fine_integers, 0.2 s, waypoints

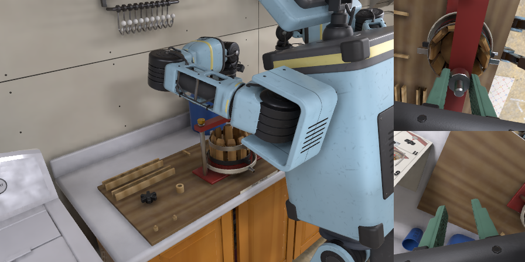R 470 -349 265, 0 1 -100, -66 75 1, 37. L 425 22 253, 1 -1 -100, -100 6 -1, 29. Base. Camera -395 777 679, 73 -54 -42, -62 -78 -8
46977,-34905,26468,11155,-29357,-94,3651,42526,2187,25303,-21551,22827,-222,2910,0,0,0

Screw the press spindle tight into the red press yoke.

46946,-34898,26501,11158,-29361,-90,3651,42427,2189,25304,-15105,27544,-261,2648,-7,-2,-1
